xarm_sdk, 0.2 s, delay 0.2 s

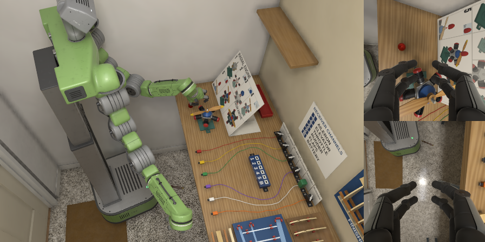R 191 -618 879, 5 26 -97, 98 -17 0, 30, tips 18 -23 146, 18 23 147, -18 23 147, -18 -23 147. L 566 -71 967, 45 25 -86, 89 -26 39, 29, tips 18 23 147, 18 -23 147, -18 -23 147, -18 23 146. Base. Camera 51 -987 2195, 24 54 -81, 91 -41 -1
right.set_servo_cartesian([191.1, -618.2, 878.8, 179.8, -15.1, 80.0])
right.set_gripper_position(204)
right.move_thumb(18.4, -23.1, 146.4)
right.move_index(18.4, 23.2, 146.8)
right.move_middle(-18.4, 22.8, 146.7)
right.move_ring(-18.4, -22.8, 146.7)
left.set_servo_cartesian([566.2, -70.7, 967.2, 155.7, -19.5, 82.5])
left.set_gripper_position(198)
left.move_thumb(18.2, 22.7, 146.6)
left.move_index(18.4, -22.8, 146.6)
left.move_middle(-18.4, -23.0, 146.6)
left.move_ring(-18.4, 23.1, 146.4)
base.move(0.0, 0.0, 0.0)

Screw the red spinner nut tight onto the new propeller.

right.set_servo_cartesian([191.6, -618.3, 878.4, 179.8, -15.0, 80.0])
right.set_gripper_position(207)
right.move_thumb(18.4, -23.9, 146.5)
right.move_index(18.4, 23.7, 146.8)
right.move_middle(-18.4, 22.9, 146.7)
right.move_ring(-18.4, -22.9, 146.7)
left.set_servo_cartesian([558.2, -25.7, 938.0, 165.6, -5.3, 109.9])
left.set_gripper_position(199)
left.move_index(18.4, -22.7, 146.7)
left.move_middle(-18.4, -23.0, 146.9)
left.move_ring(-18.4, 22.7, 147.2)
